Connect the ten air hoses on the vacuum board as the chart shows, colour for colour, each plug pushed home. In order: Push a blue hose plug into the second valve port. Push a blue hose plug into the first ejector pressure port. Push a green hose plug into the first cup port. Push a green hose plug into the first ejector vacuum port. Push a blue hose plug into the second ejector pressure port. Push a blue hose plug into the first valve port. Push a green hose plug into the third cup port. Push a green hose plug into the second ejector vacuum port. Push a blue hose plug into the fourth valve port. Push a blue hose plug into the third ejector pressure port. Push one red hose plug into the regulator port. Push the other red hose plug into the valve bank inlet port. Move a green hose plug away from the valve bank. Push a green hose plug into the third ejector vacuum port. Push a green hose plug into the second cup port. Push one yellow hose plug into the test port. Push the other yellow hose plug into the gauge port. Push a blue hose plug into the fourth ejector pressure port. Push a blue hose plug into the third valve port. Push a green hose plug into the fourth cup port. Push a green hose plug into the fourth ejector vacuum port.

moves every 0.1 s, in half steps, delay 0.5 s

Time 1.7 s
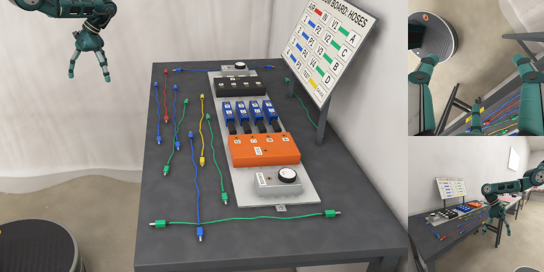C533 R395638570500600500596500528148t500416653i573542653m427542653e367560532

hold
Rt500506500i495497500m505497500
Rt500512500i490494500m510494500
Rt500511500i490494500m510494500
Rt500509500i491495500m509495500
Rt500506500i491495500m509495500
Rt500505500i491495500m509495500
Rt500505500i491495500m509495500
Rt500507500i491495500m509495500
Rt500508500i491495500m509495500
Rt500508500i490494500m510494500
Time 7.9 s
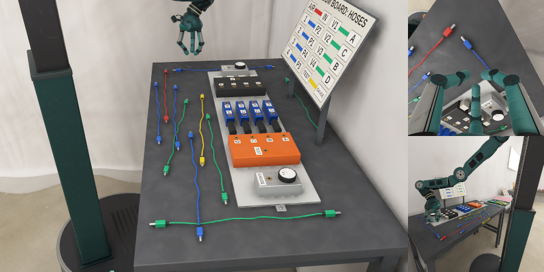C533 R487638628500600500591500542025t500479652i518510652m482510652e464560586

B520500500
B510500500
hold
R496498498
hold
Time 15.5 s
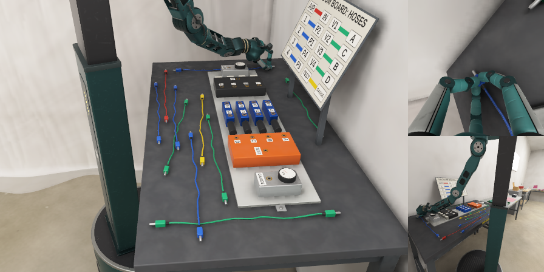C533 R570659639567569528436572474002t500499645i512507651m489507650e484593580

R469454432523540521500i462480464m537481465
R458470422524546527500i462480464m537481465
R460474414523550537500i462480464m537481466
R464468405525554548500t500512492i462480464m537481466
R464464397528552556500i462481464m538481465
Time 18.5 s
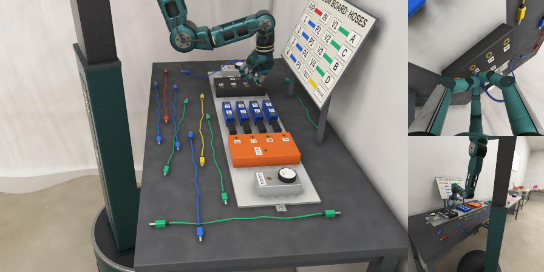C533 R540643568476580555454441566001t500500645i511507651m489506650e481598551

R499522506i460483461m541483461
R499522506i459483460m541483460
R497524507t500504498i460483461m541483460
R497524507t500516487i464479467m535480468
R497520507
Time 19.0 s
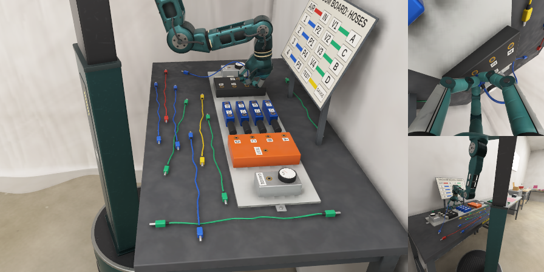C533 R539647567478579556454440566002t500499646i512507651m489506650e479599551

R497522507
hold
hold
R498508504500500500500t500512491i467481472m532481473
R498500501t500506496i483490490m516491490
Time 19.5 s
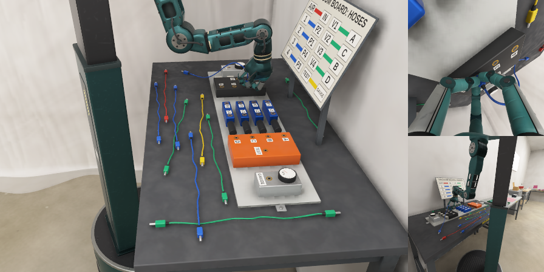C533 R540649567478579557454440566001t500500645i512507651m489506650e479599551

R500496500t500499500i500500501m501500500
R500496500i500500501
R500492500t500498500i500500499m500500499
R500488500t500498500i500500498m500500499
R502482496t500496501i502501499m498501499
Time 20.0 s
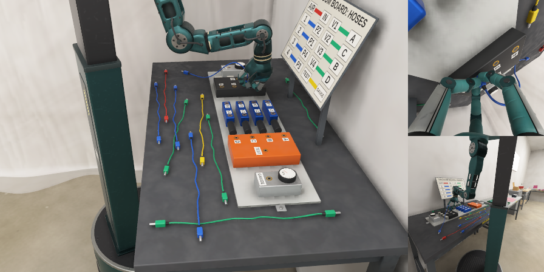C533 R540649567478579557454440565002t500502643i512507651m489506650e479599550

R503474493t500498500i501500499m499500499
R500462486506512501500t500497500i502501499m498501499
R493452481511526503500t500493503i501501500m499501501
R473450477517544501500t500488506i502501501m498501502
R457454480522558501500t500487507m498501502
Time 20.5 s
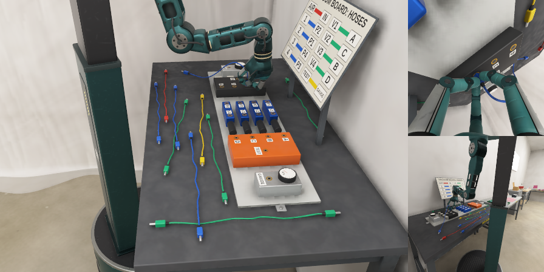C533 R540647567478579557454440566005t500500643i514508651m486508651e479599550

R447460498525568503500t500490505i502501501m498501501
R450464522528570506500t500493503
R459470552531570511500
R467474575533568519500
R470480592533564529500
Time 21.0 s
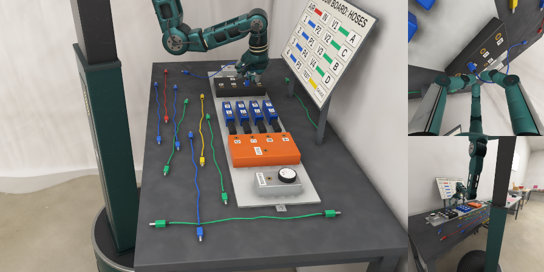C533 R537636563493574567470434569016t500489648i517510651m484509651e476600549

R473488600532560536500t500499500
R468498600530556545500m499500500
R464504596529554553500
R460508587526550557500
R457514574521546560500
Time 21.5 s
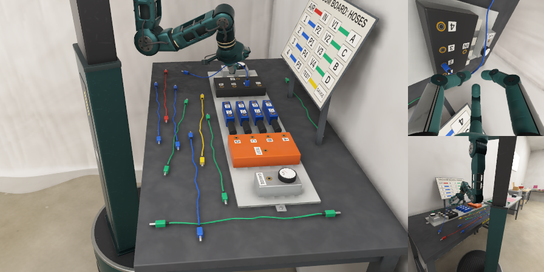C533 R527627574533556576520417553024t500480652i518510652m483510652e453602553

R455516564517540565500
R454518558515538569500
R454520550510534569500
R454524543505530572500
R456526535502526574500
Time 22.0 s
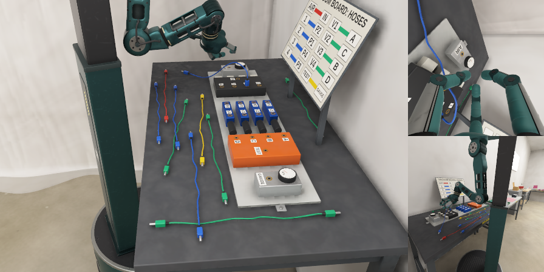C533 R518627599545557568572431510025t500479652i518510652m482510652e442601550

R459528528498524577500
R462532522496522576500
R465534515493518575500
R469536510491516576500
R471536506490516575500
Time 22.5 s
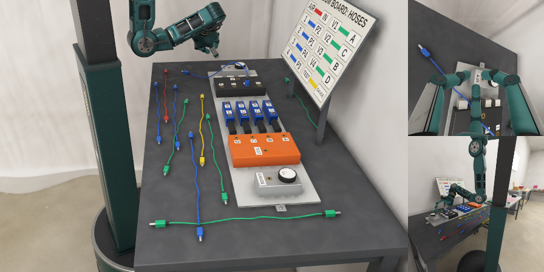C533 R504633612525575561596487477025t500479652i518510652m482510652e447601548

R473538505491514569500
R474538504492512559500
R477534505493508542500
R480528506495504527500
R484520505496500512500
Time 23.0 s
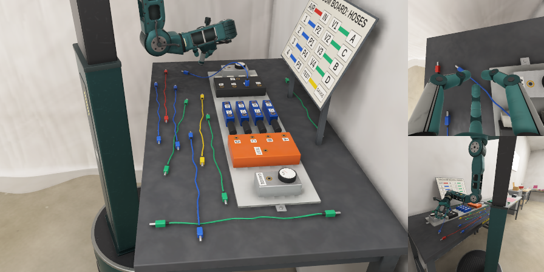C533 R493642616479581555578548459025t500479652i518510652m482510652e457602552

R490512504498500504500
R496506500
R497504499
R500502500500500500500
hold
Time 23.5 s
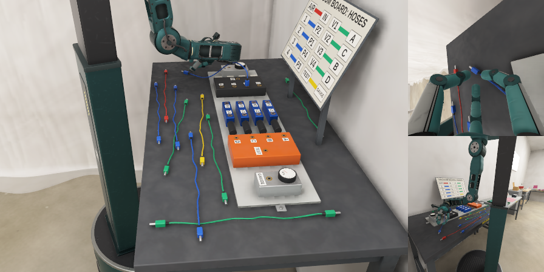C533 R486650617451570553548572450025t500479652i518510652m482510652e465602555

hold
hold
R492508505
R482516513
R476522518
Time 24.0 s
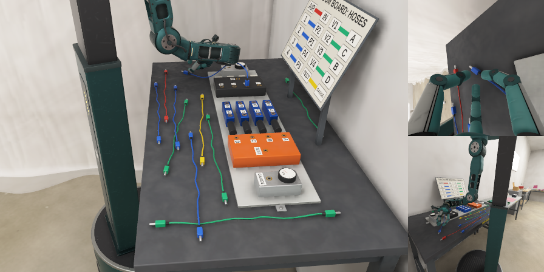C533 R485651618451570552548572450025t500479652i518510652m482510652e465602555

R475524520
R477522517
R484516512t500502500i499499500m502499500
R493510507t500504500i497498500m504498500
R498506501
R500506500t500504500i497498500m504498500
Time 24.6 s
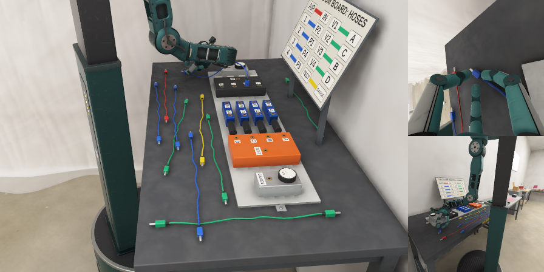C533 R482655620451570552548572450025t500479652i518510652m482510652e464602555

R500506500t500504500i497498500m504498500
Rt500504500i497498500m504498500
R500506500t500504500i501501500m499501500
Rt500502500i500500501m501500500
Rt500506497i490494495m511494494
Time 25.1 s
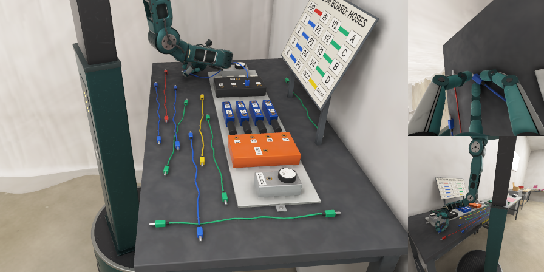C533 R479658623451570552548572450018t500483652i515509652m485509652e464602556

R500506500498500501500t500516490i477486485m524486484
Rt500526481i465480470m535480469
Rt500522483i464479467m537479466
Rt500518487i464479466m537479465
R499502498t500516489i463479466m537479464
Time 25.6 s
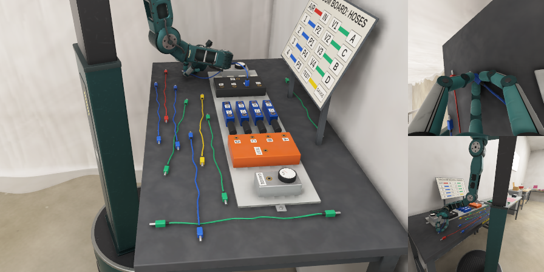C533 R479659623451569553548572450012t500488652i514508652m487508652e464602556

R506488499501500494500t500514490i463479465m538479464
R517474497503500486500t500513491i463479465
R529464489504496469500
R537462479506492454500t500512492i463480464m538479463
R544466468508490438500i462480464m538479463
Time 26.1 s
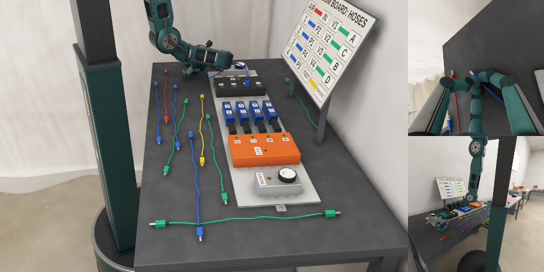C533 R479659623450569552548572450001t500499645i512507651m489506651e465602556

R553470460508488426500i462480464m539480462
R558470454506488423500t500511493i462480464m539480463
R563468451503486422500i462480464m539480462
R566466447499482423500i462481464m539480462
R571462444496482422500i462481464m539480462
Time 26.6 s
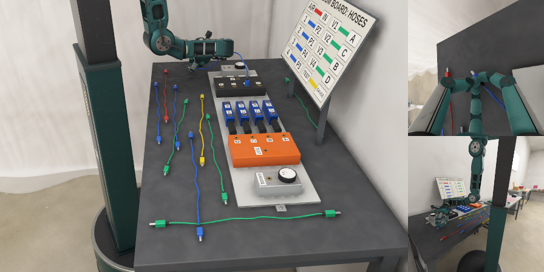C533 R486652620468578554567559455001t500500644i512507651m489506651e460602553

R573458443494480423500t500510493i461481463m539481462
R574456437492476423500t500510494i461481464m539481462
R575452432490474424500t500509494i461482464m539481462
R575448427486472426500i461482464m540481462
R571444422483470428500t500509495i461482464m540481463
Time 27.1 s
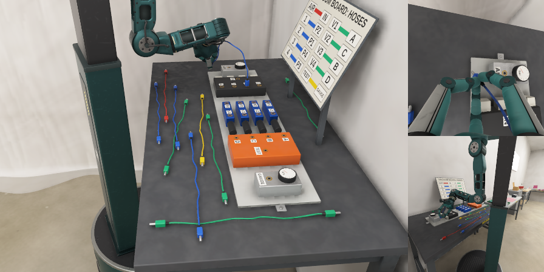C533 R504643607519580557595501468001t500500645i512507651m489506651e448602549

R571442413479466428500t500508495i461482464m540482462
R568454401471462435500i461482463m540482462
R565472393463458445500t500507496i461482464m540482462
R563500390458454463500i461482464m540482462
R562526388454450479500t500506497i461483464m540482462
